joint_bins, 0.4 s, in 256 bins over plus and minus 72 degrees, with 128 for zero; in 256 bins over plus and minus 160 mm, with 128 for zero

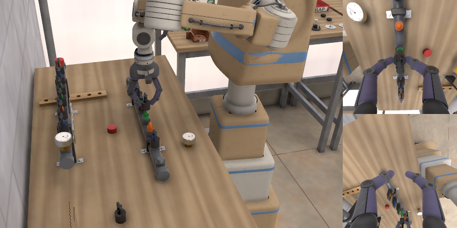R joints 120 43 -114 135 -73 13 14, 291 -270 181, 0 0 -100, -97 25 1, 24, tips 0 -21 146, 0 20 147. L joints 104 9 -111 102 -69 9 10, 357 110 120, 0 -1 -100, 99 14 0, 24, tips 0 20 146, 0 -21 147. Torso joints 570. Base. Camera 409 1249 840, -10 -82 -56, -99 12 1

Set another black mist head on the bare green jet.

128 128 128 128 128 128 128 49 128 128 128 128 128 128 122 125 125 123 130 125 126 18 128 128 128 128 128 128 128 128 128 128
